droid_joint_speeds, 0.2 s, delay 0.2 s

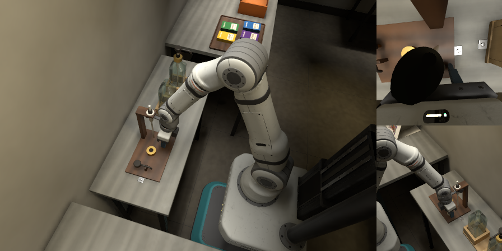R joints 14 24 129 5 20 -18, 472 -92 30, 12 0 -99, 0 -100 0, 44. Torso joints 404. Camera 269 402 948, 12 -54 -83, -96 -28 5

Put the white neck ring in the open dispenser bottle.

[0.00, 0.00, 0.00, 0.00, 0.00, 0.00, 0.82, 0.000]
